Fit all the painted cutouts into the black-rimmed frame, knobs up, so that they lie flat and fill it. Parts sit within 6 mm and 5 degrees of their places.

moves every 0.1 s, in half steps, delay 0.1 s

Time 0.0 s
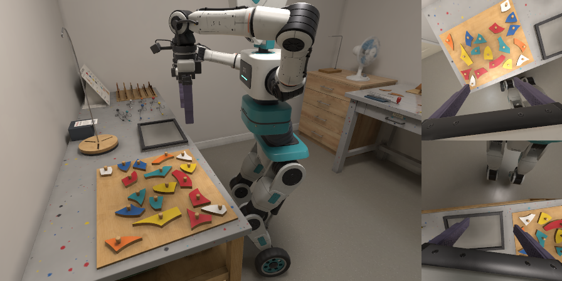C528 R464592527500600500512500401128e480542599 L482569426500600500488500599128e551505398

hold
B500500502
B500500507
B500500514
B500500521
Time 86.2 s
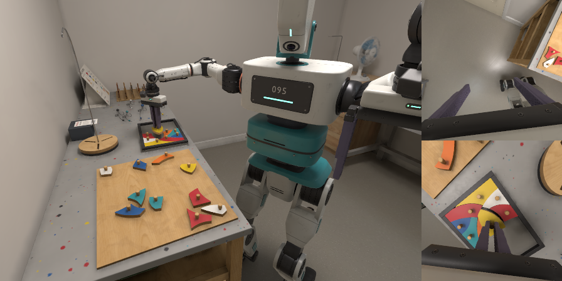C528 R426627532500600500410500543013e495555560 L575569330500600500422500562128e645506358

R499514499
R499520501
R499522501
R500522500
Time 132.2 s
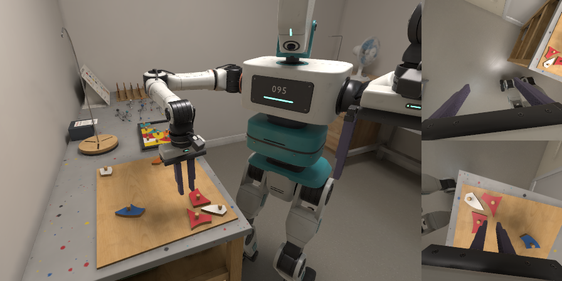C528 R481621391500600501413501450026e449551462 L575569329500600500422500562128e645505358

R534514448497496500500
R520526469
R506532486
R499532496
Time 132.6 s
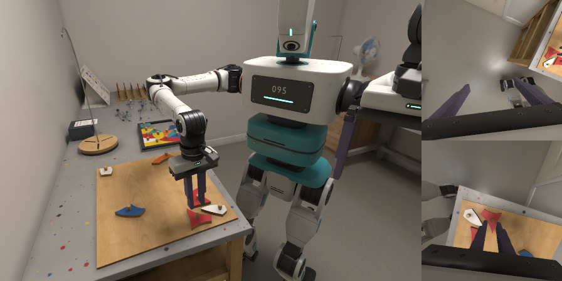C528 R488625381500600501414501448026e454553449 L575569330500600500422500562128e645505358

R500524500
R500514500
R500506500
R500502500500498500500
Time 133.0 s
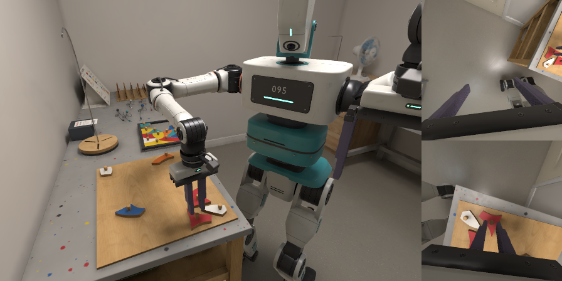C528 R488630381500600500414500449026e455556448 L575569330500600500422500562128e645505358

Re500494500
hold
hold
R500512500
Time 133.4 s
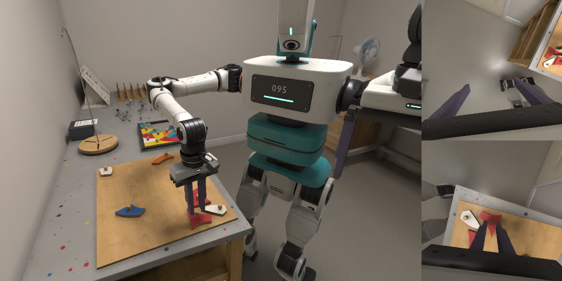C528 R488630381500600500415500448026e455555448 L575569330500600500422500562128e645505358

R500522500
R500528500
R500528500
R500520500
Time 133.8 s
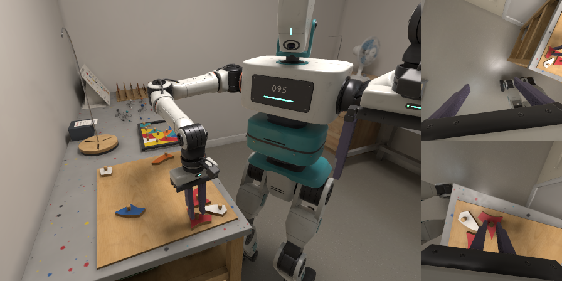C528 R488635381500600500415500448026e455557448 L575569330500600500422500562128e645505358

R500512500
hold
hold
R500498500500500500474
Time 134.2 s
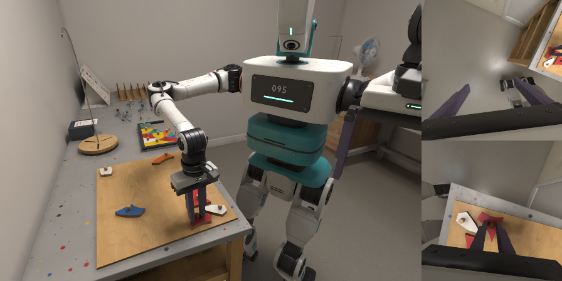C528 R488637381500600500415500448026e455559448 L575569330500600500422500562128e645505358

hold
R500500500
hold
hold
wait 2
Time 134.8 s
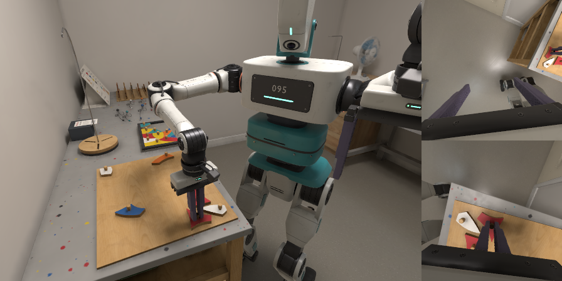C528 R488637381500600500415500448013e455558448 L575569330500600500422500562128e645505358

hold
R500486500
R500470500
R497448503499502501500
R494434511500506500500
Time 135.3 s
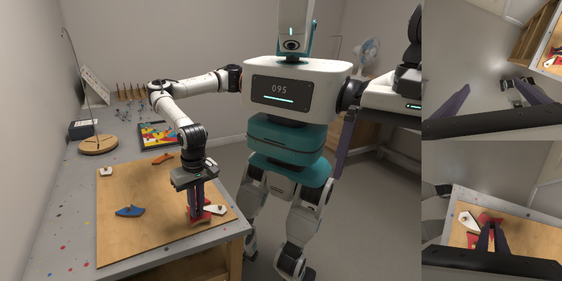C528 R488632381500600500415500448013e455557448 L575569330500600500422500562128e645505358

R481438530500514500500
R466454552500526500500
R449474581501538499500
R438488601501548499500
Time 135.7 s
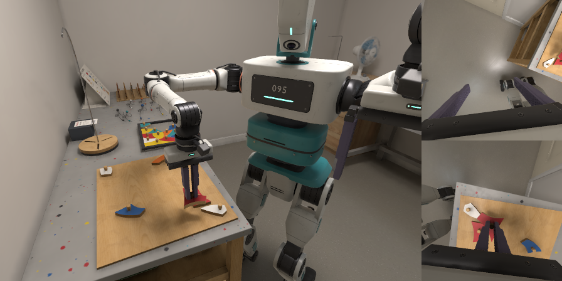C528 R483621390500600499408499461013e451551456 L575569330500600500422500562128e645505358

R430498614501554499500e472492624
R430500619503556500500
R431500621503556500500
R431500621503558500500
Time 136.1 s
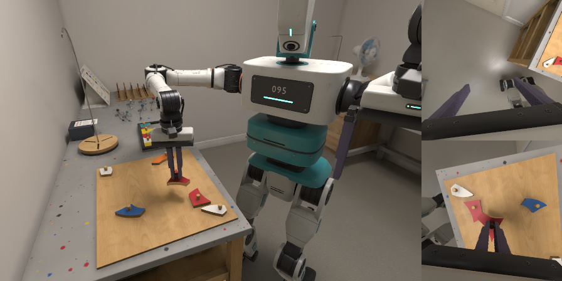C528 R468620414500600499400500500013e445550483 L575569330500600500422500562128e645505358

R432500622501558499500
R435502622501556499500
R436502624501556501500
R438500625501556501500
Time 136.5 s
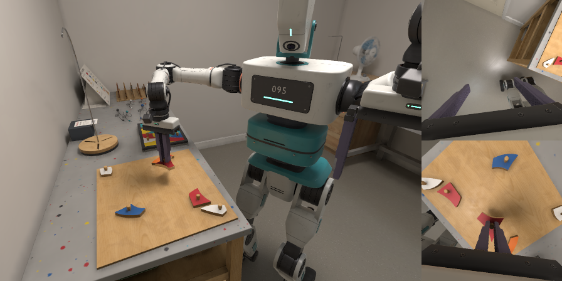C528 R453620441501600499409501542013e449552513 L575569330500600500422500562128e645505358

R439500627503556500500
R440500626503558500500
R442500624503558500500
R443500626501556501500e571512568
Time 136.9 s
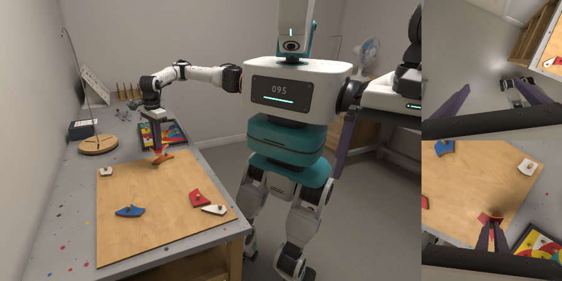C528 R440620468500600499436501577013e463554537 L575569330500600500422500562128e645505358

R446500629501556501500e568514558
R446500629503556500500e560512546
R449502629501556499500e549504534
R449502629501556501500e542504526
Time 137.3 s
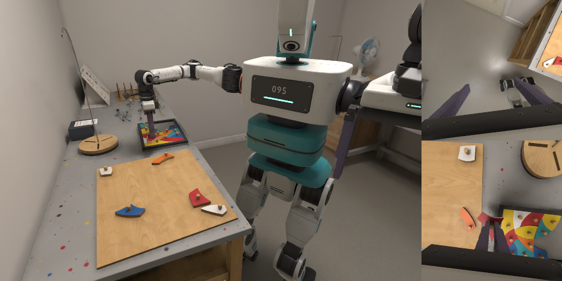C528 R428620496500600499473501596013e478556550 L575569330500600500422500562128e645505358

R452500629501556501500e538506522
R453498630501556501500e526506514
R454500632503556500500
R454500629503556500500
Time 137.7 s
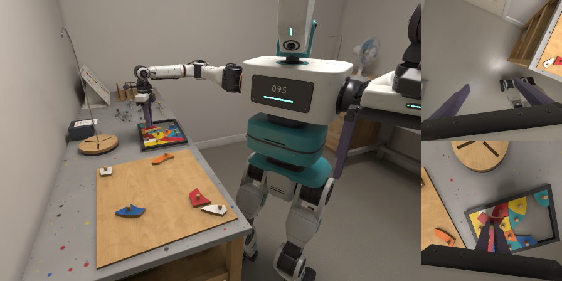C528 R418620524500600499516501599013e486557555 L575569330500600500422500562128e645505358

R458500624503554500500
R462502614503550503500e486498494
R471510593503540503500e485506492
R476520569504528502500
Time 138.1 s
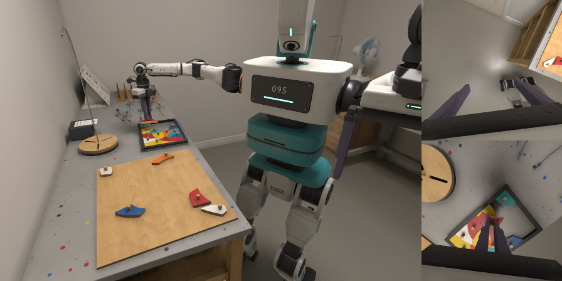C528 R410621550500600499553501585013e485557555 L575569330500600500422500562128e645505358

R483526542503518500500
R490526519501508501500
R495520507501502501500
R499512501
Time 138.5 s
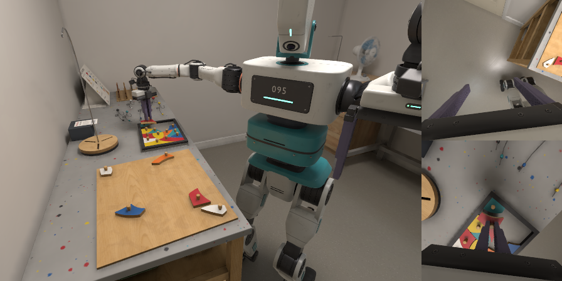C528 R407626559500600500562500578013e482557553 L575569330500600500422500562128e645505358

hold
hold
hold
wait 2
R497508500
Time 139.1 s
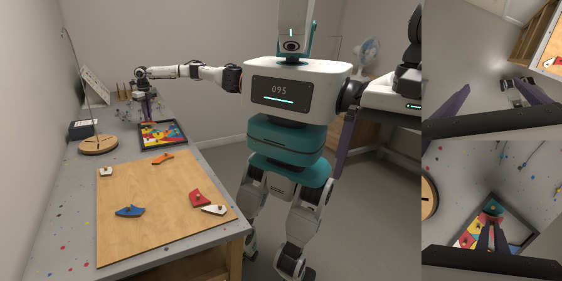C528 R407627559500600500562500578013e482557553 L575569330500600500422500562128e645505358

R497514500
R499520499
R500522500
R499522499
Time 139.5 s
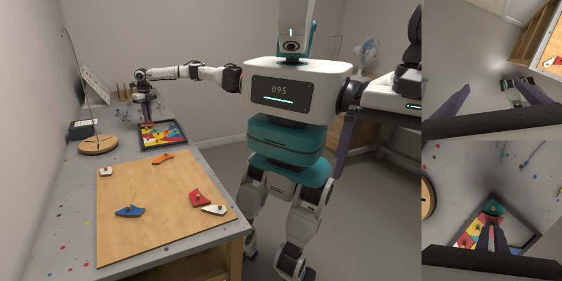C528 R407630559500600500562500578013e481558553 L575569330500600500422500562128e645505358

R500520500
R500518500
R500516500
R497510497
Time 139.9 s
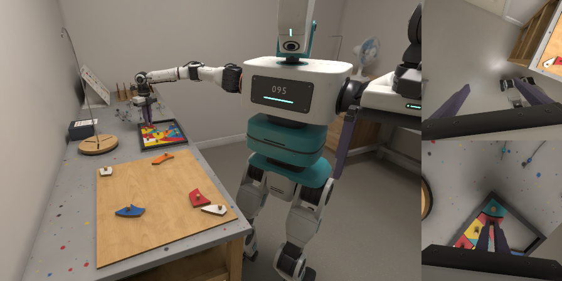C528 R407635559500600500562500578013e481558552 L575569330500600500422500562128e645505358

R496506498
hold
R499500499
hold
hold
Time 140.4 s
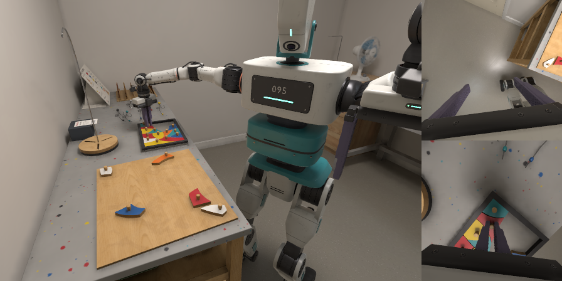C528 R406636558500600500562500578013e480559552 L575569330500600500422500562128e645505358

R499500499500498500514
hold
R499500499499500501500
hold
hold
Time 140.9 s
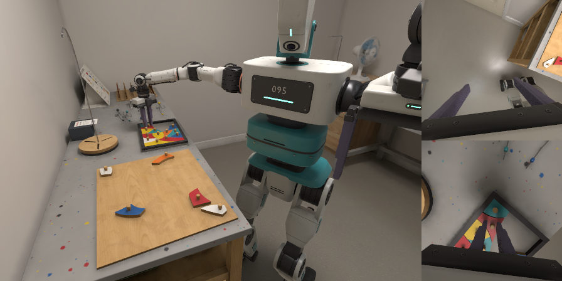C528 R406636558500600500562500579027e480558552 L575569330500600500422500562128e645505358

hold
R501486501
R500470500e501502501
R502452493
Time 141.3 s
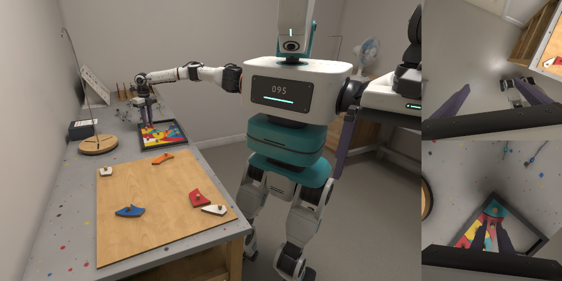C528 R406635558500600500562501579027e481558552 L575569330500600500422500562128e645505358

R504440480500496500500
R511448455501490499500
R517466426501486499500
R524484395500480500500e508504506
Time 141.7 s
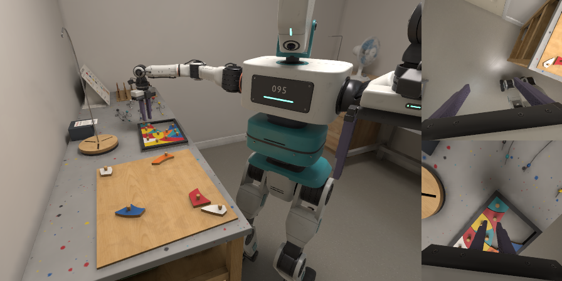C528 R407623553500600500559500581027e483557553 L575569330500600500422500562128e645505358

R531496373499474499500e504510502
R537500365499472499500
R540500362499472499500
R546502362499472499500
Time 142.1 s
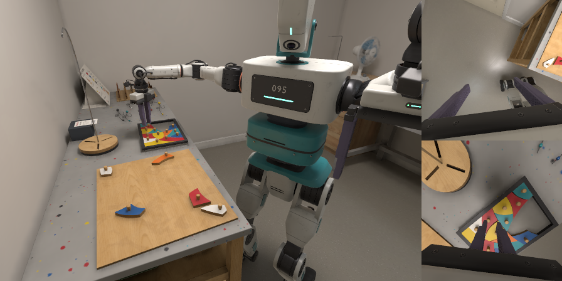C528 R413621528499600501544500590027e484557554 L575569330500600500422500562128e645505358

R549502363497472497500e471502483
R552502366497472497500e462502475
R554502366497472500500e456498469
R559500367497472500500e450492462
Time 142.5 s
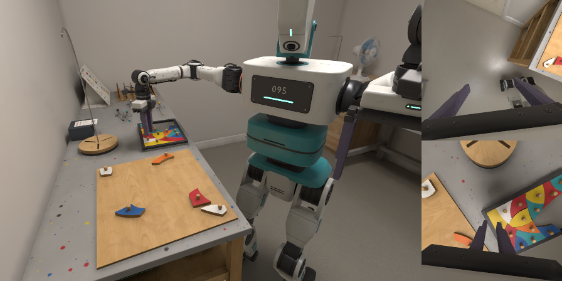C528 R424621499500600501524499597027e478557550 L575569330500600500422500562128e645505358

R563500369499472499500e442494450
R567500371499472499500
R569500374499472499500
R572500377497472497500
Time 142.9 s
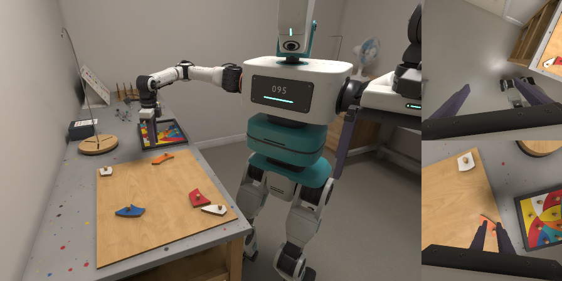C528 R437621470499600501503499600027e466555540 L575569330500600500422500562128e645505358

R575500377497474497500
R579500381499474499500
R583500383499472499500e449484380
R584500384497472500500
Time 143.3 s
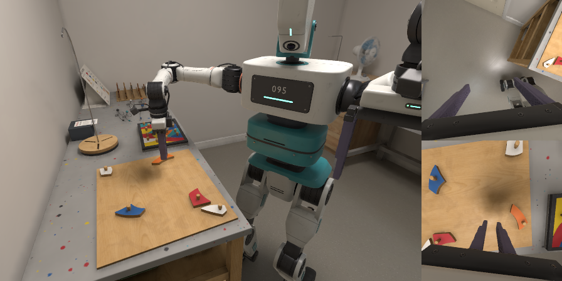C528 R454621444500600501483499599027e451553519 L575569330500600500422500562128e645505358

R586500386497472500500
R588500392499472499500
R586500399499474499500
R576500414499478499500e506494387
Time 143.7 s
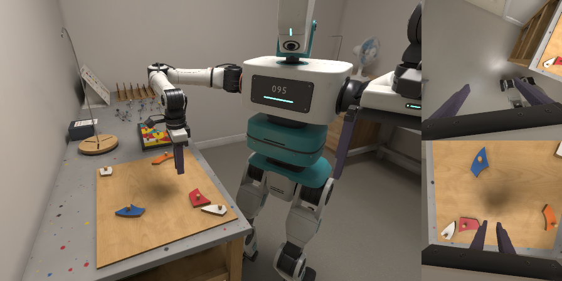C528 R473621420500600501463499593027e444550489 L575569330500600500422500562128e645505358

R562504431497484500500e512492411
R542516454497488500500
R524526473499492499500
R509532486
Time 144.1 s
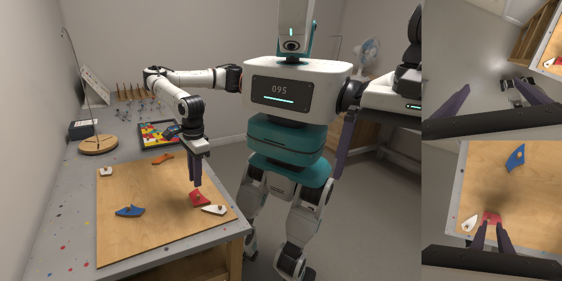C528 R487623405499600500450499587027e447550468 L575569330500600500422500562128e645505358

R502532496
R500522500
R500514500
hold
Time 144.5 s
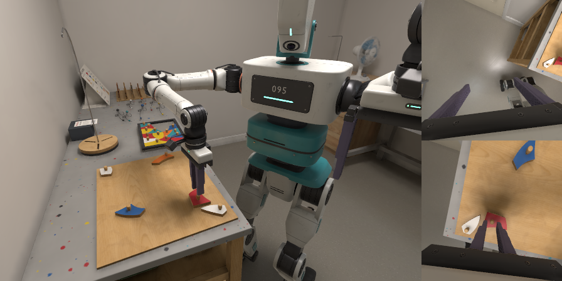C528 R488629403500600500449500586027e447553466 L575569330500600500422500562128e645505358

hold
hold
R499510501
R499522501
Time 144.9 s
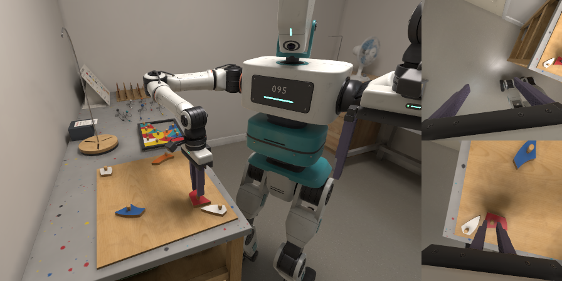C528 R488630403500600500449500586027e447553466 L575569330500600500422500562128e645505358

R499530501
R500530500
R499522499
R500512500
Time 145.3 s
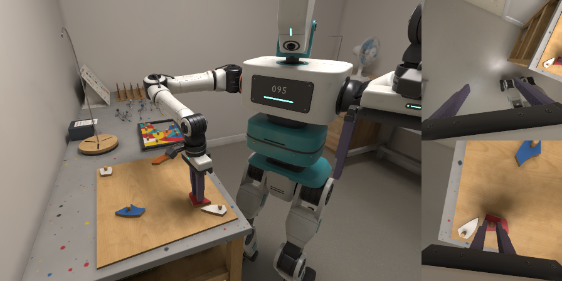C528 R488636403500600500449500586027e447556466 L575569330500600500422500562128e645505358

hold
hold
R500500500499500501474
hold
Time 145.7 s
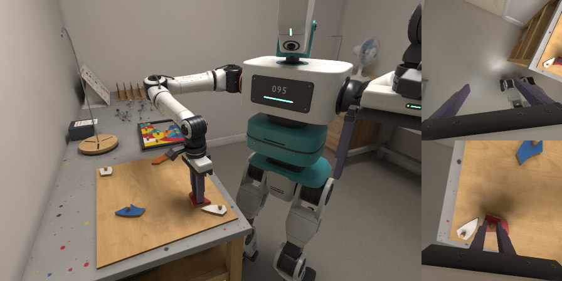C528 R488637403500600500449500586027e447557466 L575569330500600500422500562128e645505358

R499500499500500500500
hold
hold
hold
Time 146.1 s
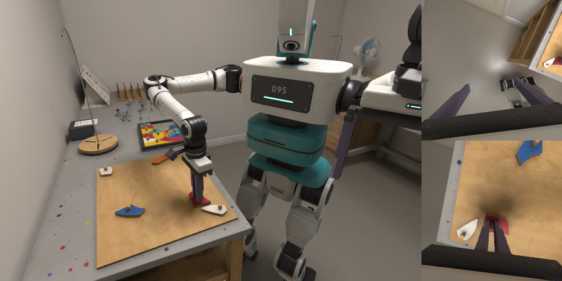C528 R488637403500600500449500586013e447557466 L575569330500600500422500562128e645505358

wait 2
R501486501
R501470501
R497450503500502500500
R493436507500506500500
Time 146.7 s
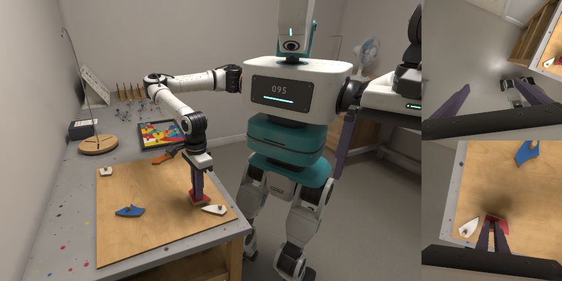C528 R488633404500600500449500586013e447555466 L575569330500600500422500562128e645505358

R477438523503516500500
R459450542503526500500
R438470566500542500500
R423488585500554500500e490496621
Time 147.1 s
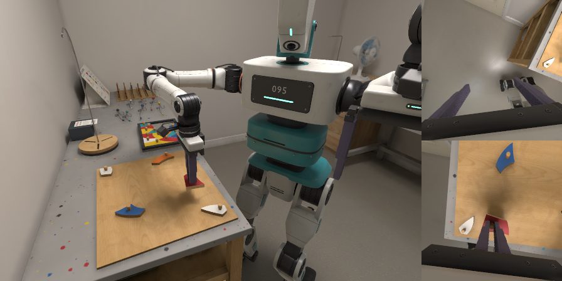C528 R481621410500600500463500593013e446550473 L575569329500600500422500562128e645505358

R417498599501560499500e501500633
R416500604501562499500e515504634
R420500609501564501500
R423500612501564501500
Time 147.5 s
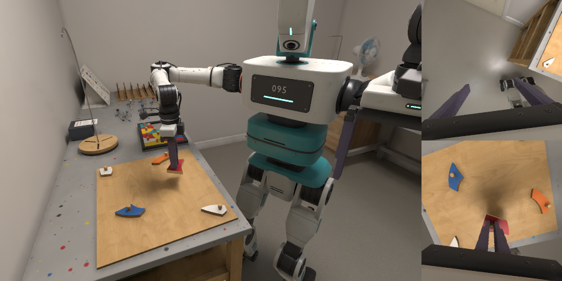C528 R463620431500600499508501600013e446550502 L575569330500600500422500562128e645505358

R427500613503564500500
R432500617503564500500
R436500621503564500500
R441500623501564501500
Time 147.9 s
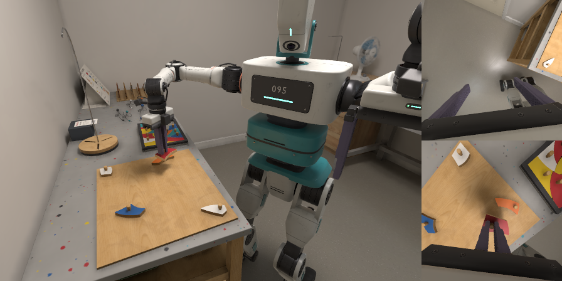C528 R448620456500600499554500584013e457553528 L575569330500600500422500562128e645505358

R448500625501564501500e576516579
R455500626503564500500e575518569
R459500628501564499500e575516559
R463500630503564500500e571512549
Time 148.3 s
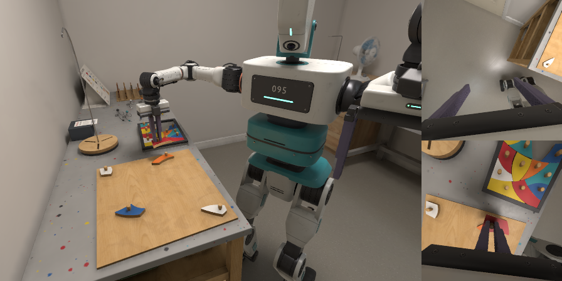C528 R437620484500600499587500549013e473557547 L575569330500600500422500562128e645505358

R470500631503564500500e570510542
R476500632501562501500e570508537
R483500634501562501500e564506529
R487500635503564500500e554508521
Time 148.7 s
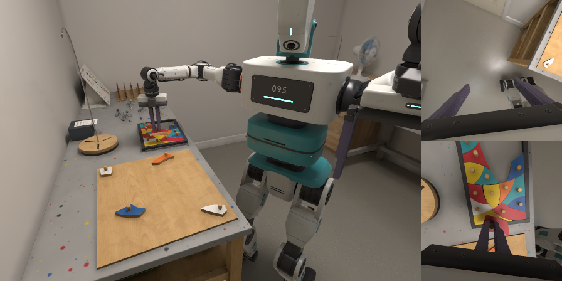C528 R430620512500600499600500503013e489559557 L575569330500600500422500562128e645505358

R491498634503564500500
R495500633501564501500
R502500635501564501500e540500512
R507500634500564500500e531506507
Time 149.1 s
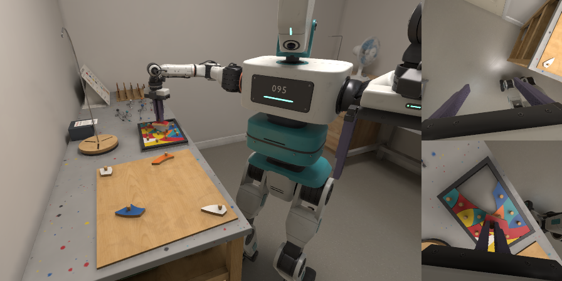C528 R429620542500600499589500455013e500560561 L575569330500600500422500562128e645505358

R511500627501560499500e521502505
R512502615503554500500e514498504
R510512593503544500500
R509522567503532500500
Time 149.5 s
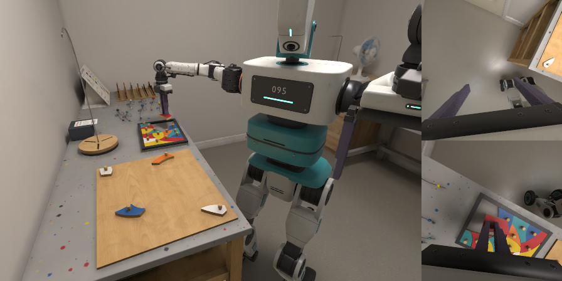C528 R432620568500600499562499422013e506560562 L575569330500600500422500562128e645506358

R505528541503520500500
R502526520501510501500
R501520507
R501512501
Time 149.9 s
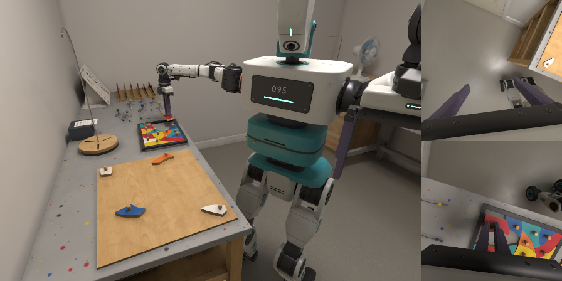C528 R433626576500600500551500414013e506561562 L575569330500600500422500562128e645505358

R499506499500500500500
hold
hold
hold
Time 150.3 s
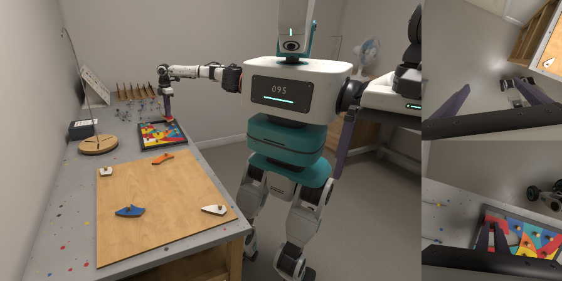C528 R433627576500600500551500414013e507562562 L575569330500600500422500562128e645505358

hold
R501506501
R501514504
R501520504
R501522501
R500522500
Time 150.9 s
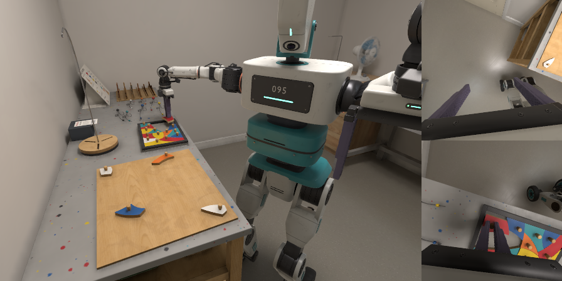C528 R433630577500600500551500414013e507563562 L575569330500600500422500562128e645505358

R500520500
R500518500
R501516501
R504510504e501512499
